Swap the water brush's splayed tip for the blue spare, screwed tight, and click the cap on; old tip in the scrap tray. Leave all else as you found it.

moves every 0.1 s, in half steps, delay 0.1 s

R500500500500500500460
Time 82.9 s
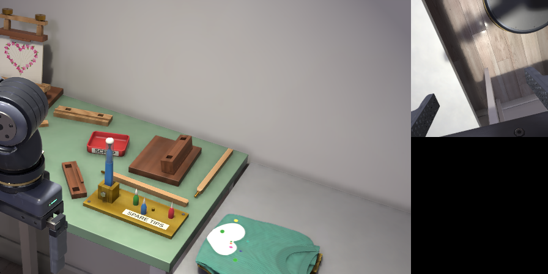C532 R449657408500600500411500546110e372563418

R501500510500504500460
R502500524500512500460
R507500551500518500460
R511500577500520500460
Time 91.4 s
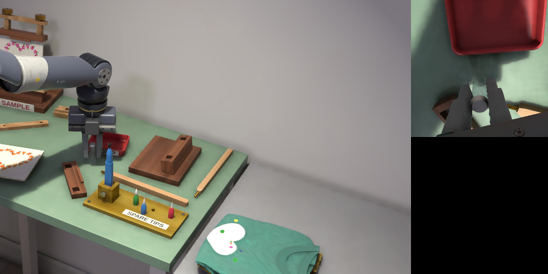C532 R449713554500600500599500513029e401623491

R500498498
hold
hold
hold
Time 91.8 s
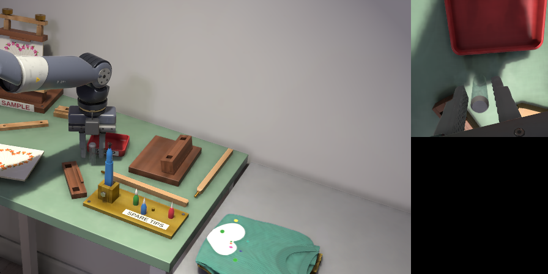C532 R449713554500600500599500513032e401623490

hold
R500484498
R500466498
R498448498
R498434498
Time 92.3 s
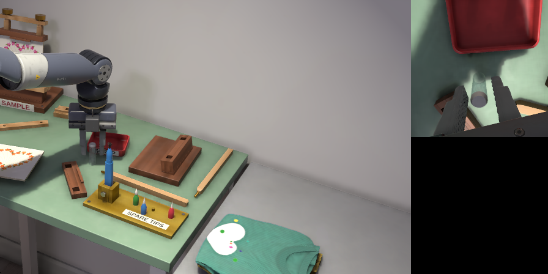C532 R449709554500600500599500513032e401620490

R498418498
R500408498
R501404492
R505406482500502500500
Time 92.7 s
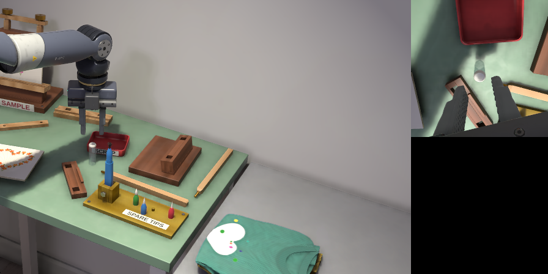C532 R449691554500600500599500513032e399612487

R515416461500508500500
R524436438500514500496
R532458418500522500500
R534474410500526500500
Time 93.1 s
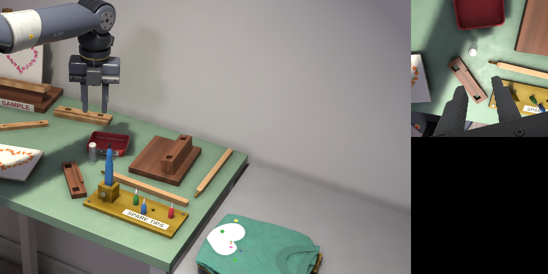C532 R453675544500600500600500506028e399600478

R536482408500532500500
R536486412500534500500
R531496420498536500500
R527508434498536500500
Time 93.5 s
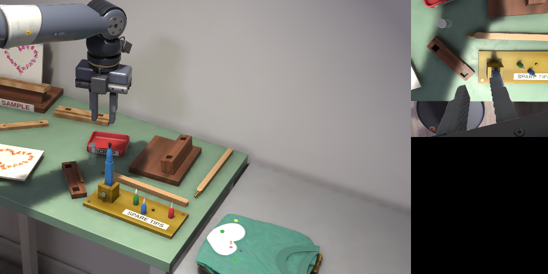C532 R461671525500600500598500481028e400592468

R515528461500536500500
R507544480500536500500
R500552494500536500500
R500552498500532500500
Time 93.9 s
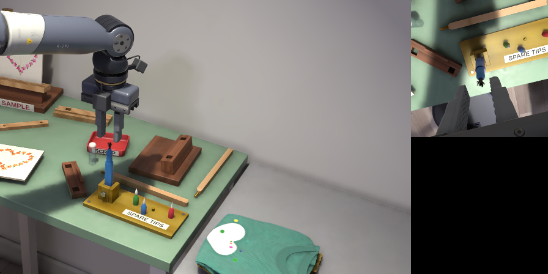C532 R464677518500600500591500459028e402592466

R498542500500528500500
R498532498500524500500
R498516498500514500500
R498506498
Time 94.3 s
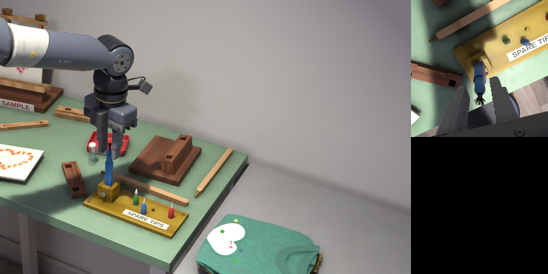C532 R464687518499600500579500439028e404595467

R500500500
hold
hold
hold
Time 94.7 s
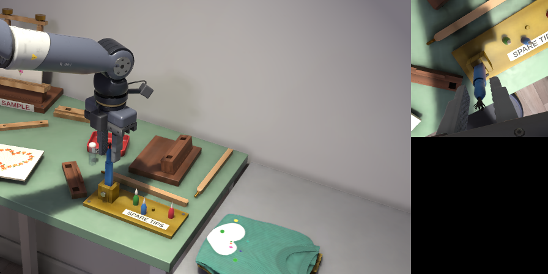C532 R464688518499600500579500438028e404596468

R498498498500500498472
hold
hold
hold
hold
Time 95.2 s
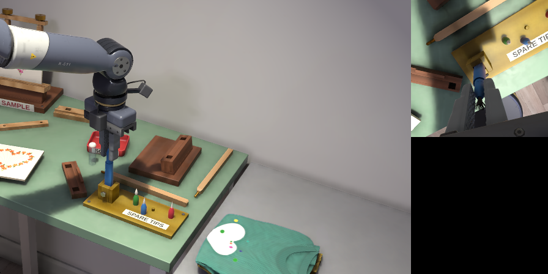C532 R464688518500600500578500438012e404595468

hold
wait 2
R498498500500454500500
R498498500500406500500
R498498498500388500500
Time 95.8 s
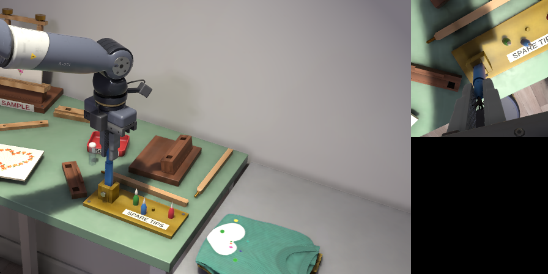C532 R464688518500600500590500457012e404595468

R498498498500388502500
R498498498500386502500
R498498500500386500500
R498498498500386500500
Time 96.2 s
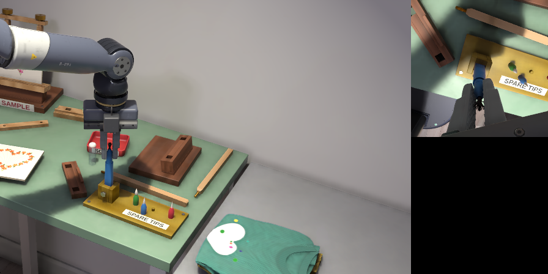C532 R464688518500600500592500538012e404595468

R498498498500388500500
R498498498500388500500
R498498500500388500500
R498498500500386500500
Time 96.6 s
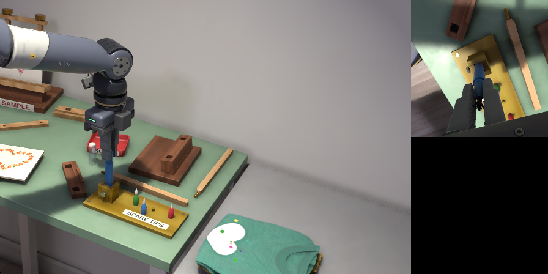C532 R464688518500600500533500594012e404595467

R498498500500388500500
R498498500500388500500
R498500500500390500500
R498500500500388500500
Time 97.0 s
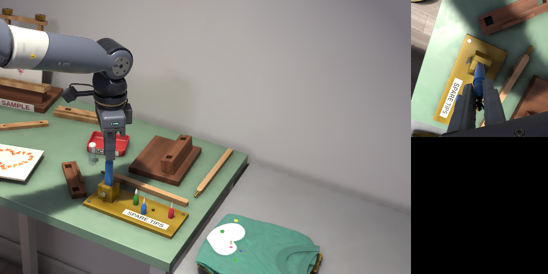C532 R464688518500600500462500592012e404595467

R498500500500386500500
R498500500500388500500
R498500500500388500500
R498500500500386500500
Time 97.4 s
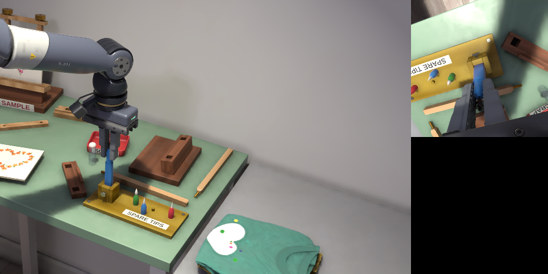C532 R464688518500600500403500524012e404595467

R498500500500388500500
R498500500500388500500
R498500500500388500500
R498500500500388500500
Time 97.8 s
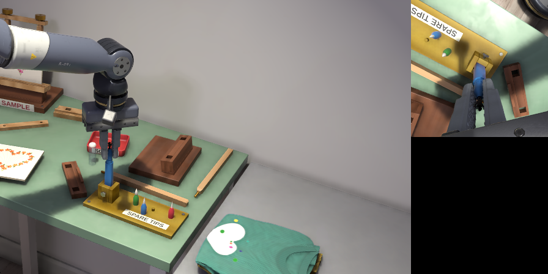C532 R464688518500600500417500444012e404595467

R498500500500388500500
R498500500500388500500
R498500500500388500500
R498500500500388500500
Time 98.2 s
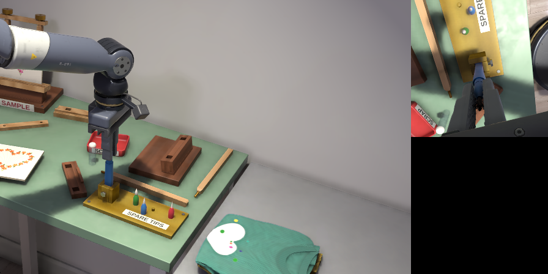C532 R464688518499600500476500403012e404595468

R498500500500396500500
R498500500502436500500
R498500500502478500500
R498500500500496500500
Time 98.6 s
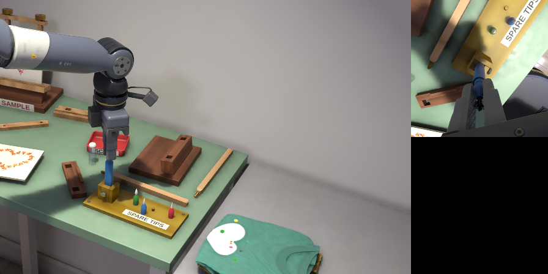C532 R464688518499600500544500410012e404595467

hold
R498500500500500500510
R498500500502502500507
hold
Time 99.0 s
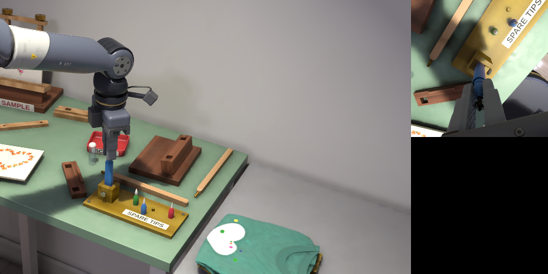C532 R464688518499600500545500411020e404596468

hold
R500498498500508500500
R500498498500546500500
R498498498500588500500
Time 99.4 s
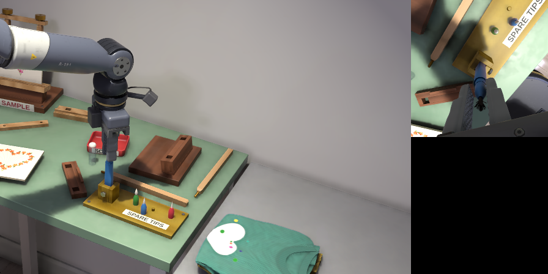C532 R464688518499600500539500408019e404596468

R498498498500608500500
R498498498500612500500
R500498498500612500500
R500498498500610500500
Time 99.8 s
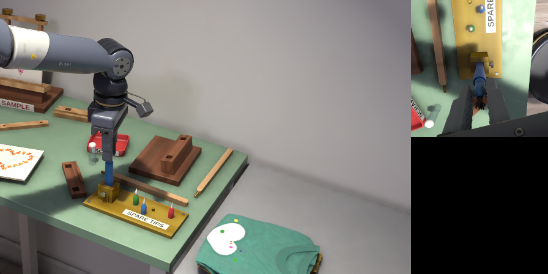C532 R464688518499600500462500408019e404595467

R498500498500612500500
R498500498500614498500
R498498498500612498500
R498498498502612500500
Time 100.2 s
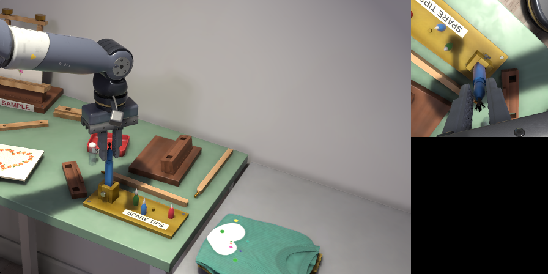C532 R464688518500600500406500466019e404595467

R498498498502614500500
R500498498500612500500
R498498500500612500500
R498500498500610500500
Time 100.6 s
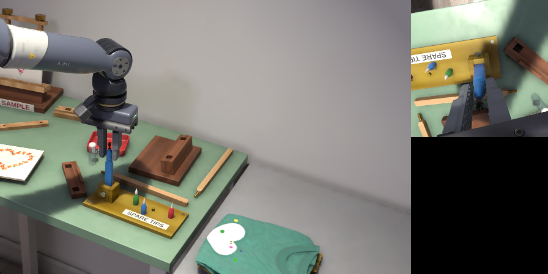C532 R464688518501600500408501538019e404595467

R498498498502612500500
R500498498502612500500
R500498498502612500500
R498500498500612500500
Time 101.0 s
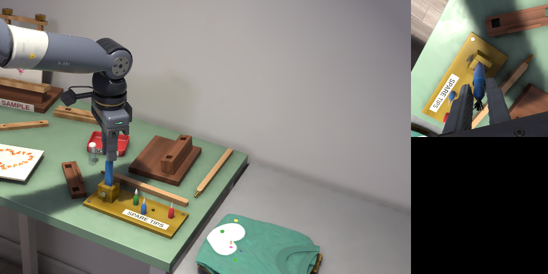C532 R464688518500600500475500597019e404595467

R498498498500612500500
R498498500502612500500
R500498498502612500500
R500498498500606500500
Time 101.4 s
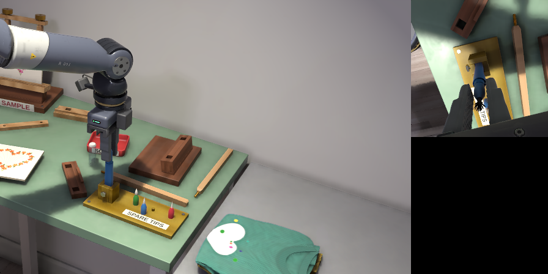C532 R464688518500600500555500583019e404595468

R498498498500566500500
R498498500500524500500
hold
R498498498500500500481
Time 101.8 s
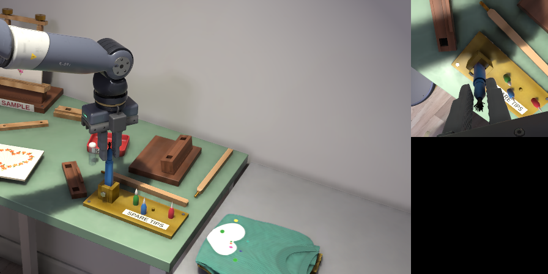C532 R464688518500600499584501555019e404596468

R498498498
hold
hold
R498498498500492500500
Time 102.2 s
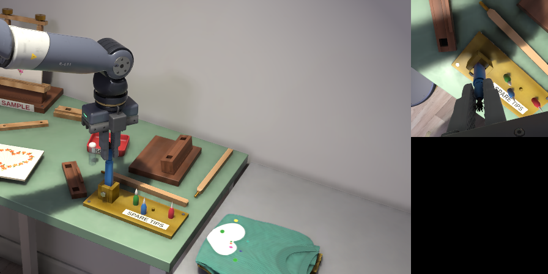C532 R464688518500600499583501555012e404596468

R498498498500452500500
R498498498500412500500
R500498498500394500500
R500498498500388500500
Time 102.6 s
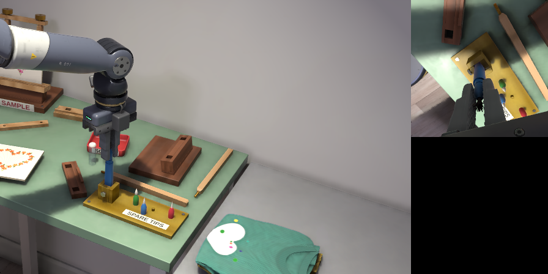C532 R464688518500600499552501585012e404595468

R500498498500388500500
R500498500500390500500
R500498500500388500500
R500498500500386500500
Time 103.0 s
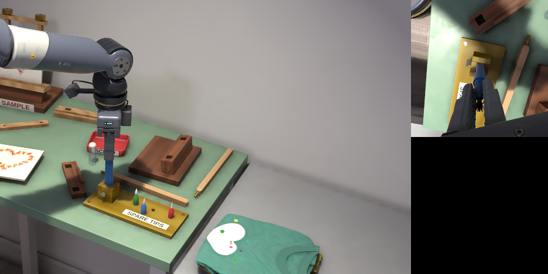C532 R464688518500600499472501596012e404595468

R500498500500388500500
R500498500500388500500
R500498500500388500500
R498500500500388500500
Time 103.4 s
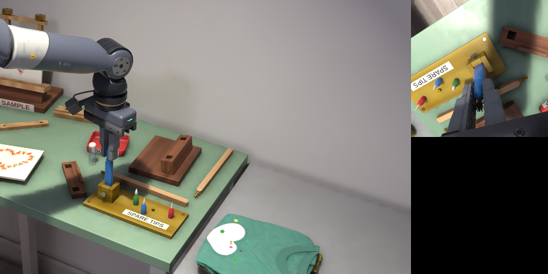C532 R464688518500600500410500544012e404595467

R498500500500388500500
R498500500500388500500
R498500500500386500500
R498500500500388500500
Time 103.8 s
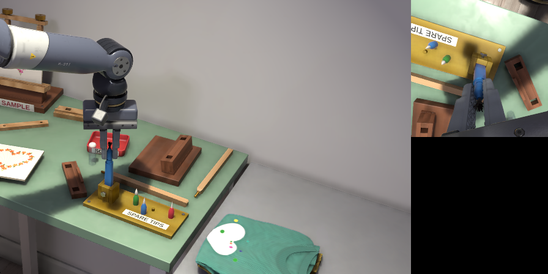C532 R464688518500600500407500462012e404595467

R498500500500390500500
R498500500500388500500
R498500500500386500500
R498500500500388500500
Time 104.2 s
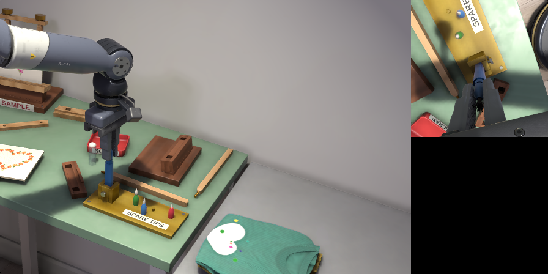C532 R465688518500600500466500406012e404595467

R498500500500390500500
R498500500500396500500
R496500500500434500500
hold
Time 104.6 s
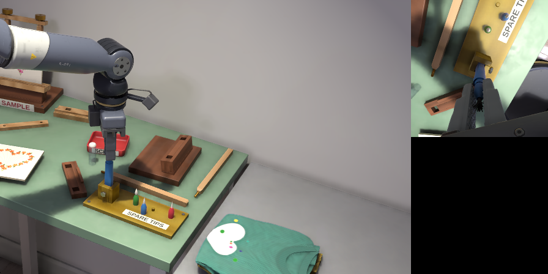C532 R465688518500600500541500409012e404595467

hold
hold
R498500498500500502510
R498500498500500502507
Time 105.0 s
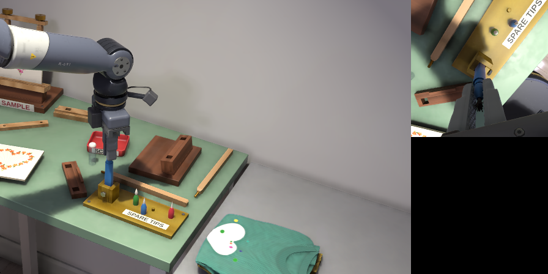C532 R464688518500600500545501411015e404595467

hold
hold
R498498498500526498500
R498498498500570498500
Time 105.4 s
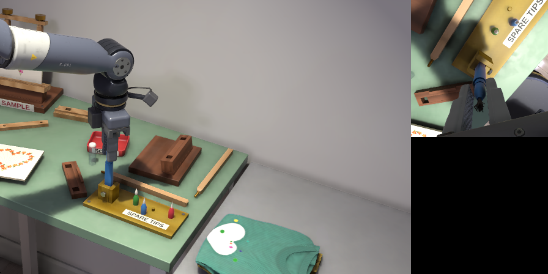C532 R464688518500600500538500408019e404595467

R498498500500600500500
R498498498500610502500
R498498498500612500500
R500498498500612500500
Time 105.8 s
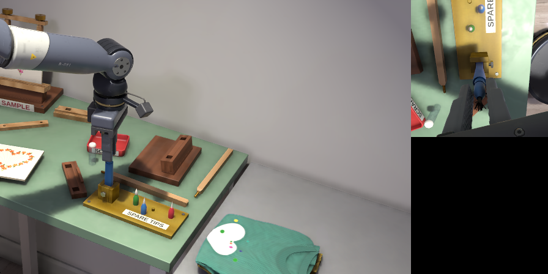C532 R464688518500600500462500408019e404595467

R500498500500612500500
R500498498500610500500
R498498498502610500500
R498498498502612498500
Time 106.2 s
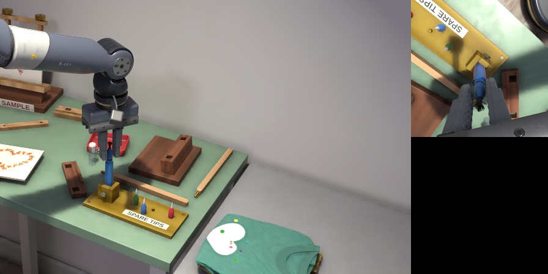C532 R464688518500600500406500466019e404595467

R498498498500612500500
R498498498500612500500
R500500498500612500500
R498498498500612500500
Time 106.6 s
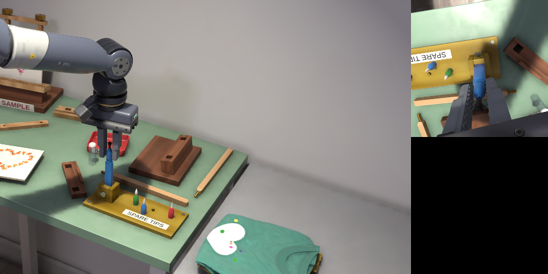C532 R464688518501600500412500547019e404595467

R498498498502610500500
R498498500502612500500
R498500498500612500500
R498500498500610500500
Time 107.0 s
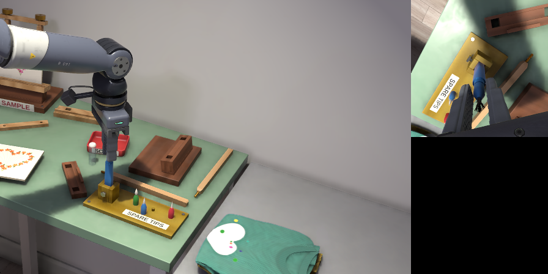C532 R464688518500600500476500597019e404595468

R500498498502612500500
R500498498502612500500
R500498498500612500500
R498498500500612500500
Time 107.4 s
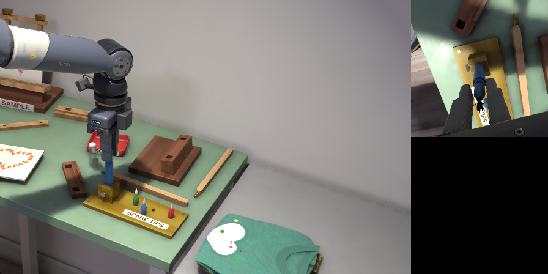C532 R464688518500600500555500584019e404595468

R498498500500588500500
R498498498500544500500
hold
hold
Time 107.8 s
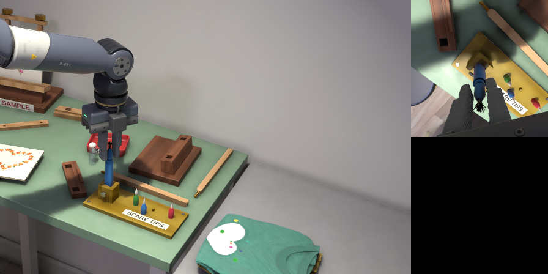C532 R464688518500600499583501555019e404596468

R500498498500500498481
hold
R498498500
hold
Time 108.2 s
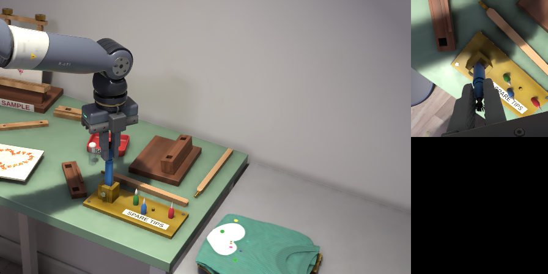C532 R464688518500600499584500555012e404595468

R498498500500474500500
R498498500500430502500
R498498500500400502500
R498498500500388500500
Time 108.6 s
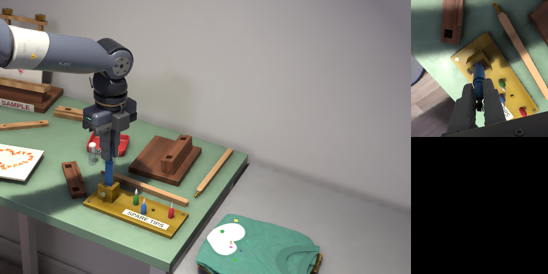C532 R464688518500600499552501586012e404596468

R498498500500388500500
R498498500500388500500
R498498500500388500500
R498498498500388500500
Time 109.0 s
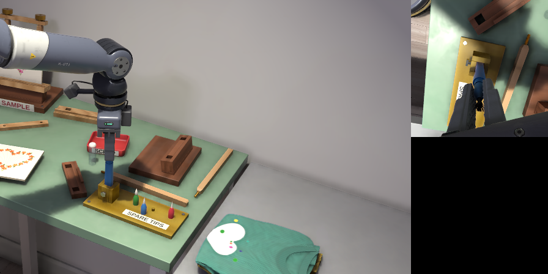C532 R464688518501600500472500596012e404595467

R498498498500388500500
R498498498498390500500
R498498500498388500500
R498498500498386500500
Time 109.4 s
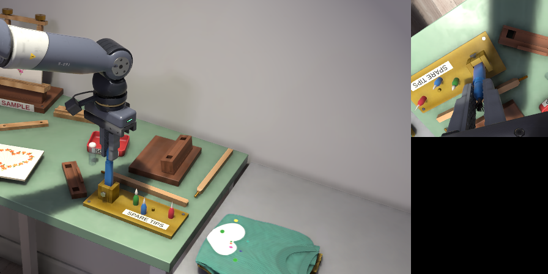C532 R464688518500600500410500544012e404595467

R498498500500388500500
R498498500500388500500
R498498498500388500500
R498498498500388498500
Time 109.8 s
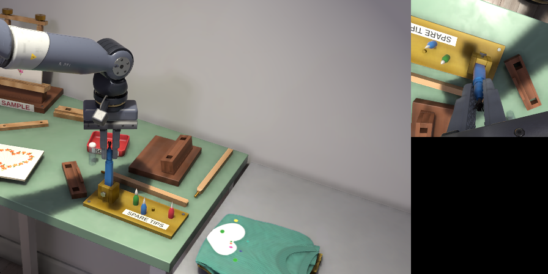C532 R464688518500600500407500462012e404595467

R498498500500388498500
R498498500500388500500
R498498500500388500500
R498498500500388500500
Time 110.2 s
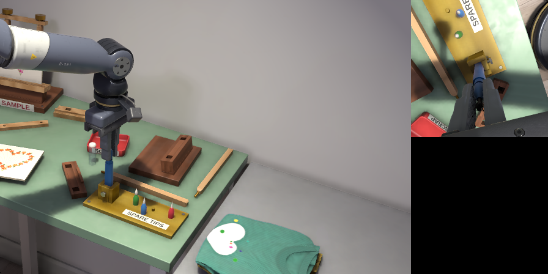C532 R464688518499600500466500406012e404595467

R498498500500388500500
R498498500500388500500
R498500500502414500500
R498500500502456500500
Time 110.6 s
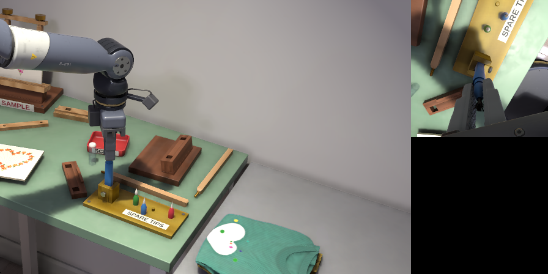C532 R464688518499600500540500408012e404595468

hold
hold
R498500500500502500510
R498500500500502500507
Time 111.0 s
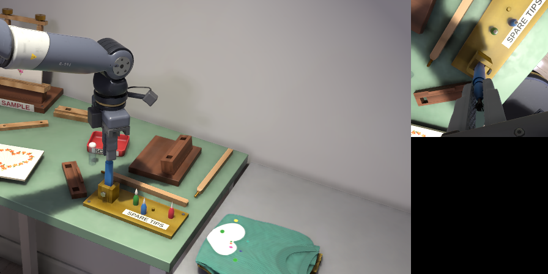C532 R464688518499600500545500411016e404596468

hold
hold
R500496498502502500500
R500496496500516500500
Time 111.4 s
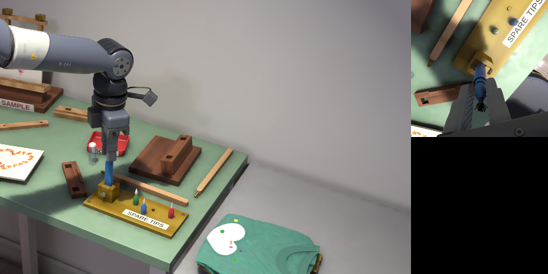C532 R464688518499600500545500411019e404596468

R500496496500536500500
R498496498500566500500
R498496498500594498500
R498498498500606498500
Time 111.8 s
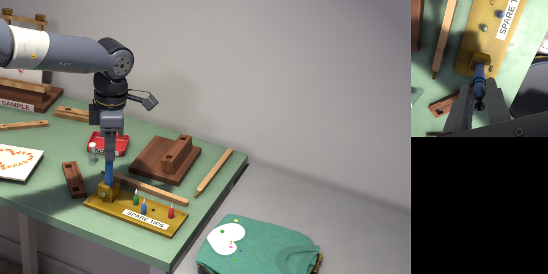C532 R464687518500600500499500400019e404595467

R500498498502608500500
R500498498502608500500
R498498498500608500500
R498500500500610500500
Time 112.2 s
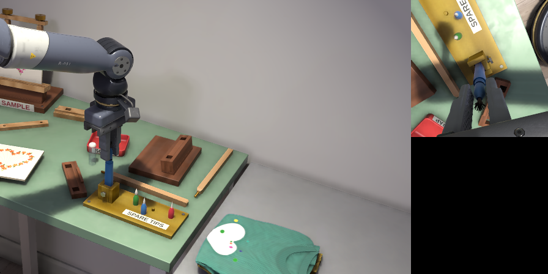C532 R464687518500600500427500431019e404595467

R498500500500610500500
R498498498500608500500
R498498498502608500500
R500498498502610500500
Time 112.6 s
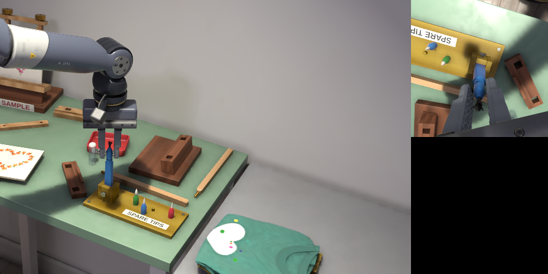C532 R464687518500600500400500506019e404595467

R500498498500610500500
R498498498500608500500
R498498498500608500500
R498498498502608500500
